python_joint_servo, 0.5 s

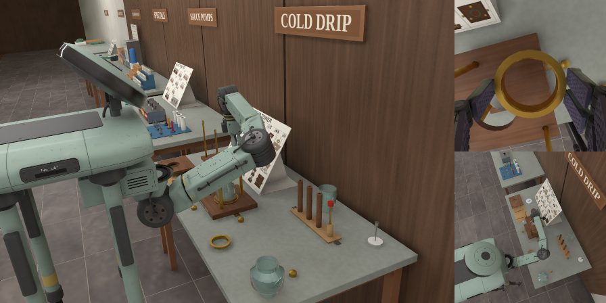R joints 16 111 -74 97 -73 104 100, 632 281 264, 9 -2 -100, -26 -97 0, 79. Torso joints 601. Base. Camera 63 -1038 854, 34 86 -38, 92 -39 -7
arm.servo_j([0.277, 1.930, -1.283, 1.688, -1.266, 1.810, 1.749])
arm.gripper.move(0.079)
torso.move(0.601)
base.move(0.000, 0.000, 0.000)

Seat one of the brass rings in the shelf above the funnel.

arm.servo_j([0.091, 1.943, -1.368, 1.653, -1.258, 1.769, 2.052])
arm.gripper.move(0.071)
torso.move(0.602)
